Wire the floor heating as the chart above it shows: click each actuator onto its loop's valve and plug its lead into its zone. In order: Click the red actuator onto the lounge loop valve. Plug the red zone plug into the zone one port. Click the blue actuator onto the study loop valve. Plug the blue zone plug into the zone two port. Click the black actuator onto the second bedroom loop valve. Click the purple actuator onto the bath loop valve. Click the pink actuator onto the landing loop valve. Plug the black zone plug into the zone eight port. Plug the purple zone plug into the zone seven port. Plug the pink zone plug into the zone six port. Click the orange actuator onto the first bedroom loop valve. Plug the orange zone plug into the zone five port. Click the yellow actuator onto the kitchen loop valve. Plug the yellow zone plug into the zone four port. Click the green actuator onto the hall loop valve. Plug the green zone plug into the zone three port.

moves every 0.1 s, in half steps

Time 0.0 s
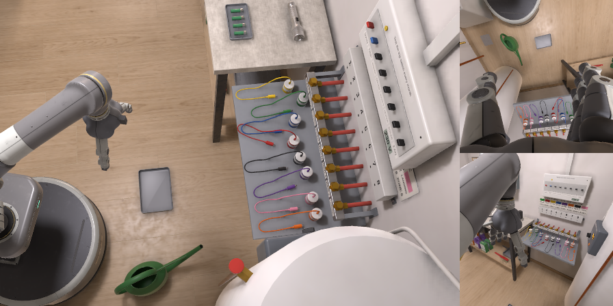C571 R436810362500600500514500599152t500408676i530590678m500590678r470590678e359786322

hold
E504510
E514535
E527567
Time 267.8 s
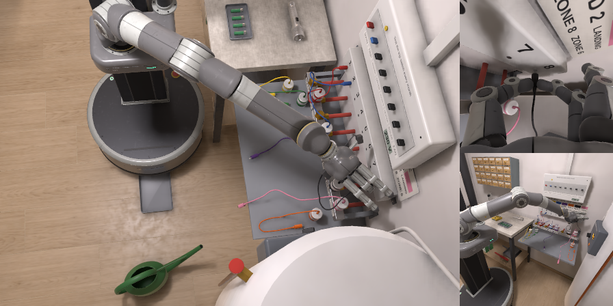C571 R633835333577546455508423436006t500482659i530595676m500511661r470594677e495773405

R507498505
R508496507
R509496508
hold
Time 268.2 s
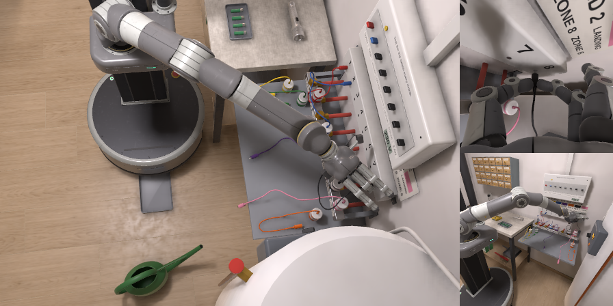C571 R633835333577546455508423436006t500482659i530595676m500511661r470594677e495773405

hold
R512496509
R516496510
R516496510
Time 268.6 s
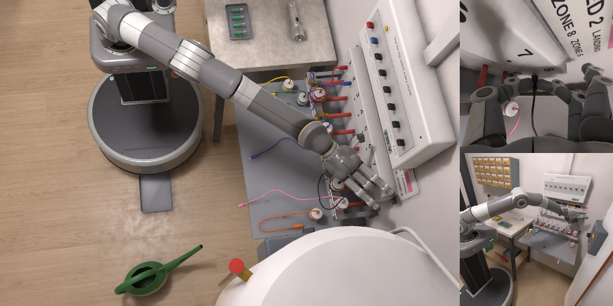C571 R634834334577546455508423436006t500482659i530595676m500511661r470594677e495774404

hold
hold
hold
R506502501
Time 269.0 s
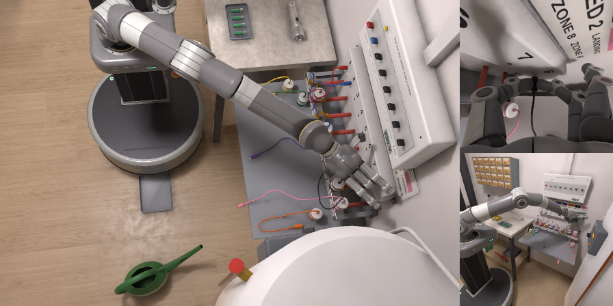C571 R635834334577546455508423436006t500482659i530595676m500511661r470594677e496774404

Rt500521485m500469476
R506502501
R506502501
hold
hold
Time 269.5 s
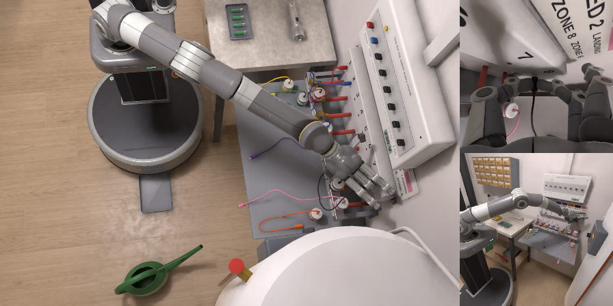C571 R635834334577546455508423436006t500482659i530595676m500511661r470594677e496775404

R492502499
R478502497
R463502496500502500500
R459496497500504500500t500518487i500498501m500473481r500499501e477466500
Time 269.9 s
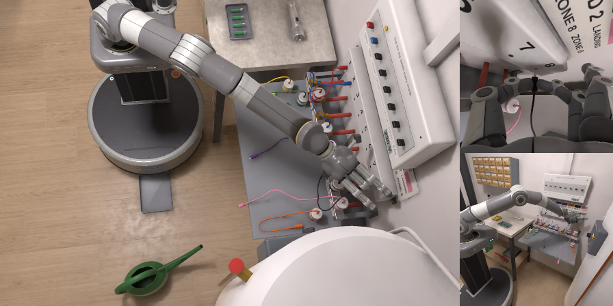C571 R631835333577545455508424436005t500482659i530595676m500511661r470594677e496769408

R456496496501504502500t500515489m500478485r500498501e451478467
R433492489503508500500t500513491i500498501m500482488e430470456
R411484491504512499500t500514490m500480487r500499500e420454466
R402488501510520500500t500516489i500501499m500477484r500501499e428444486
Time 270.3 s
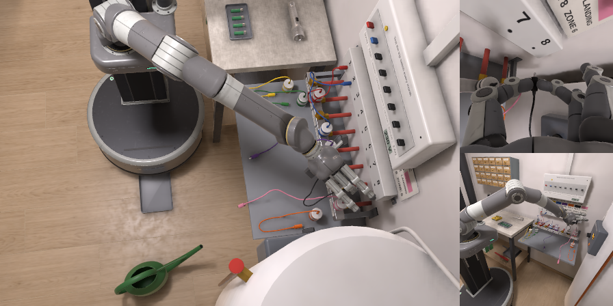C571 R617833332574546451504425434006t500482659i530593677m500511661r470592677e482762400

R400498505516530500500t500518487m500474481r500502499e445440511
R400506512521540501500t500520486m500471479e462440530
R402512521527548499500t500521485m500470477
R409520526528554496500
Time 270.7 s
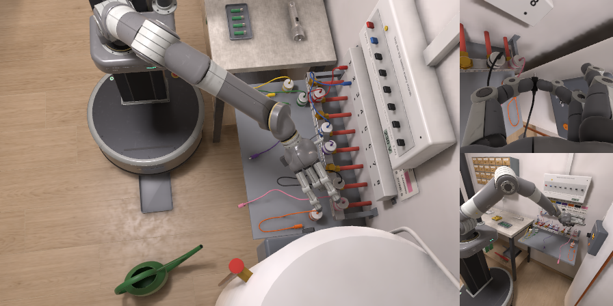C571 R595833334559553440482436425006t500482659i530594676m500511661r470594676e472749405

R416530526526558495500
R426538525525558493500
R432542523523558490500
R437548524520560487500
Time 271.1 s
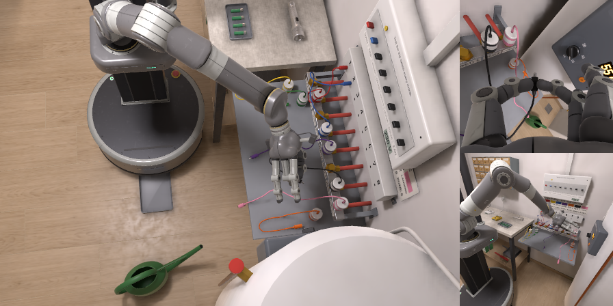C571 R577841339536562430446453431006t500482659i530594676m500511661r470594676e473745411

R443552525517562486500
R447556524516560488500
R450560524513560484500
R453566522510562484500
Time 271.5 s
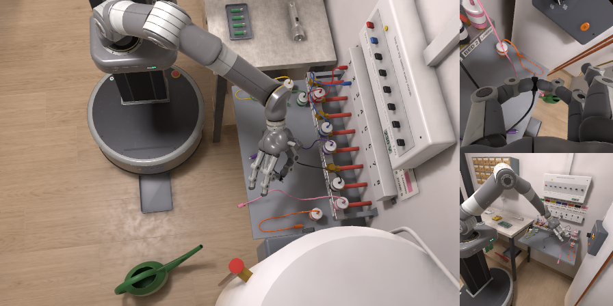C571 R565853344511567427415469458006t500482659i530594676m500511661r470594676e480747414

R456568519509562483500
R461572518506560482500
R466572514503556485500
R475572507501552489500e547556491
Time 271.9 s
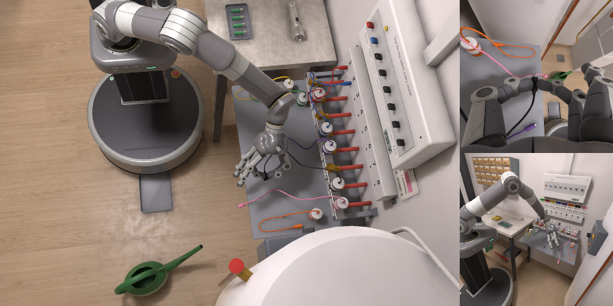C571 R556868348488571430401483499006t500482659i530594676m500511661r470594676e491756415

R484568502500546490500e544562488
R490564497499538493500e536564484
R496560495498532494500e533564484
R498558494499528496500
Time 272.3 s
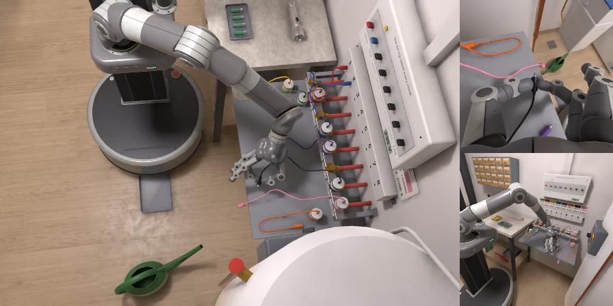C571 R553883348472571436405490530006t500482659i530594676m500511661r470594676e499770412

R499556496499524496500
R499546496498516497500
R500538497499508498500
R499530498t500520486m500473481r500499500
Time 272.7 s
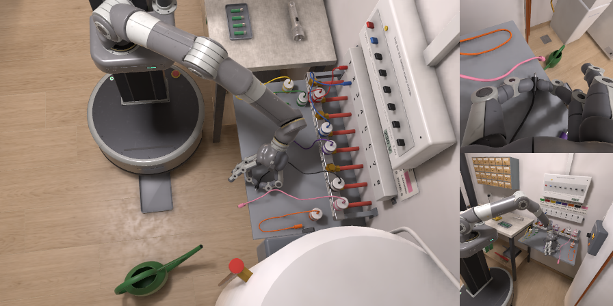C571 R553893347465572439410492542006t500482659i530594676m500511661r470594676e505781411

R499526498500502500500t500516488i500496502m500477485r500496502
R500516500t500513490i500494503m500482489r500494502
Rt500512491i500497501m500483490r500497501
Rt500514491i500501500m500479487r500501500
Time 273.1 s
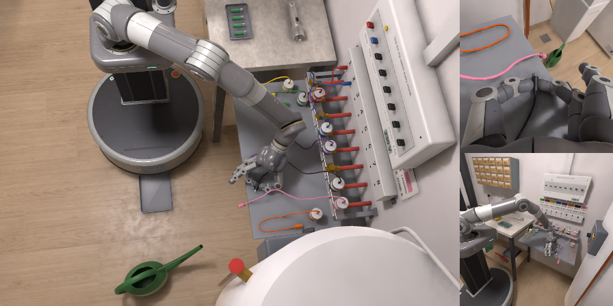C571 R553897347464571440410492544006t500483658i530590678m500512662r470589678e506784410

R497506500t500515490i500503498m500476484r500504499
Rt500518488i500504499m500472480r500504499
Rt500519487i500503499m500470478r500502499
Rt500520486m500468476
Rt500517489m500474482
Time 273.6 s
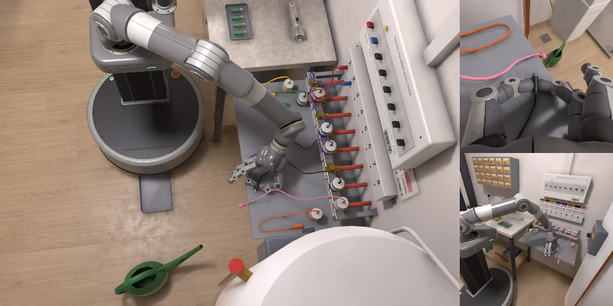C571 R553897347465572440410492543006t500483658i530594677m500512662r470594677e506783410

Rt500507496m500489494
Rt500499500m500501500
Rt500498500m500502500
Rt500496500m500503500
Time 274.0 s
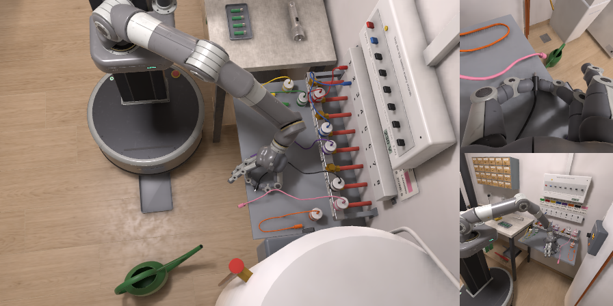C571 R553897347464572440410492543009t500482657i530594677m500513661r470594677e506784410

Rt500495500m500504500
Rt500487502i500514493m500513499r500513493
Rt500482502i500519490m500515499r500520489
Rt500482502i500517490m500510499r500522487
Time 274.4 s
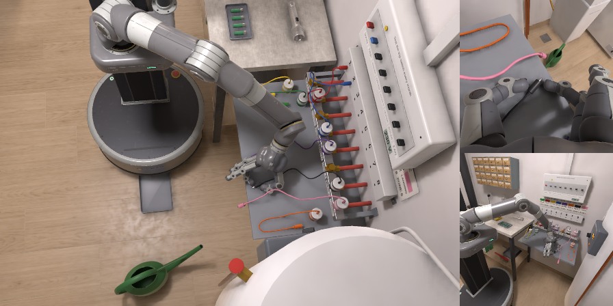C571 R553897347465572440410492543032t500471657i530610669m500526661r470609669e506784410

Rt500485502i500512491r500518488
Rt500489503i500506495r500511491
Rt500492502i500507494r500507494
Rt500495502
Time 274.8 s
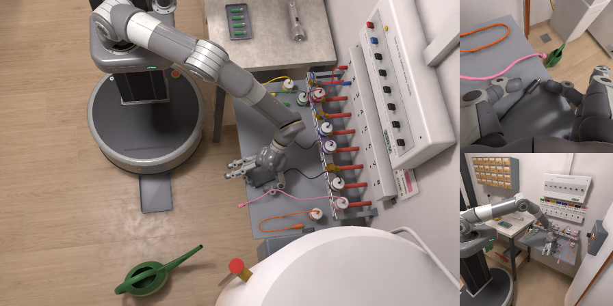C571 R553897347465572440410492543042t500462657i530613666m500528660r470624658e505783410

Rt500497502
Rt500499502
Rt500500502
Rt500501502
Rt500502502
Rt500502502
Rt500503502
Rt500503501
Rt500503501
Rt500503500
hold
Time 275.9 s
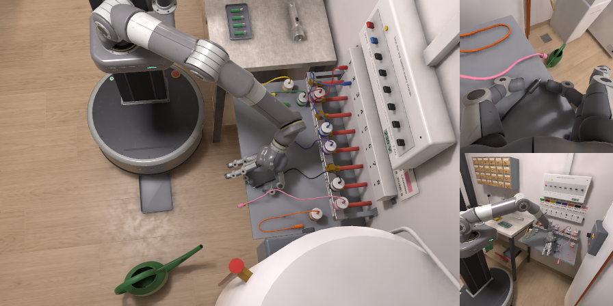C571 R553897347465572440410493543037t500467659i530613666m500528660r470624657e505783410

hold
Rt500502500
hold
hold
Rt500501500
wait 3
R498504504500504500500
R499502506500508500500
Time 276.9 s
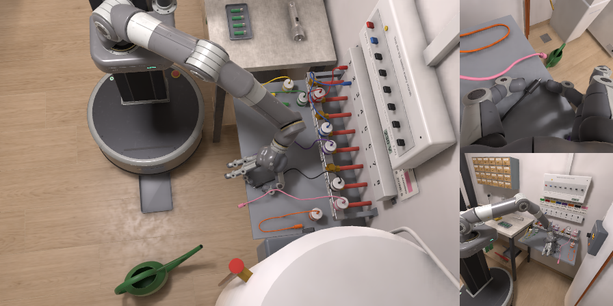C571 R553897347464572440411493545036t500469658i530613666m500528660r470624657e506784411

R501500507500510500500t500499500
R501500507500510500500
R501506504
R501512502501502502500
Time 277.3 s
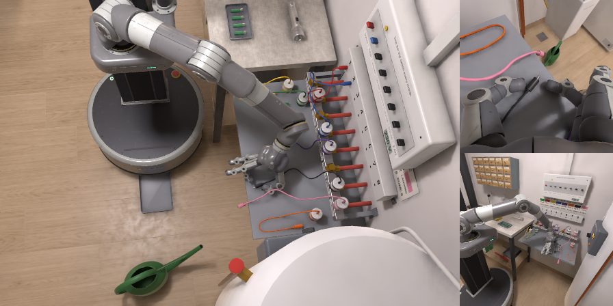C571 R553897348461571442414494550036t500469658i530613666m500528660r470624657e507786411

R500512503501502502500
R500510503
hold
Rt500498502
hold
Rt500497502
Rt500503502i500511490m500496500
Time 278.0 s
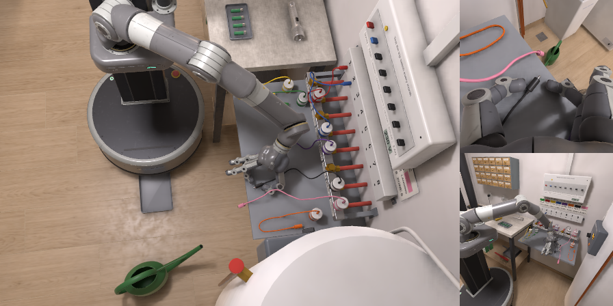C571 R553897348461571442414494551035t500469657i530613666m500528660r470624657e507786411

Rt500504502m500495500
R501510502t500504501m500495500
Rt500504501m500495500
Rm500495500
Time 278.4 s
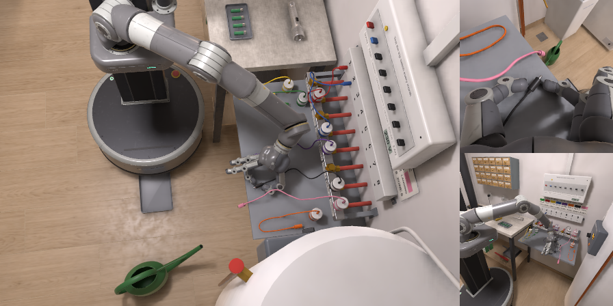C571 R554897348461571442414495551026t500472658i530619662m500521660r470624657e507787411

R494510505502498503500t500503501m500495500
R489510506502496503500t500504500m500495500
R488510507501494502500t500504500m500495500
R488510507501494502500t500504500m500495500
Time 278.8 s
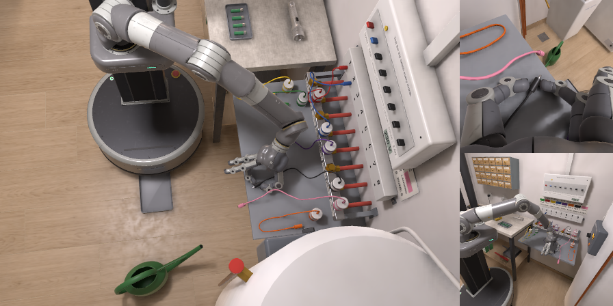C571 R553898348463571441413495549017t500476657i530619662m500516660r470624657e507785411

R488510507502494503500t500504501m500495500
R489510506502494503500t500504501m500495500
Rt500499501m500494500
R495510504t500503499i500505495m500494497r500499501
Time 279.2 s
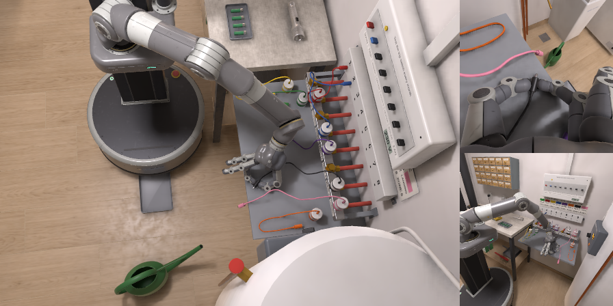C571 R552897349464571440412494546010t500477657i530619662m500511661r470624657e506782411

Rt500510495i500502498m500484489r500495504
Rt500517491i500499501m500475481r500493506
Rt500518490i500496503m500474480r500492506
R497506502t500520489i500495504m500472479r500492506
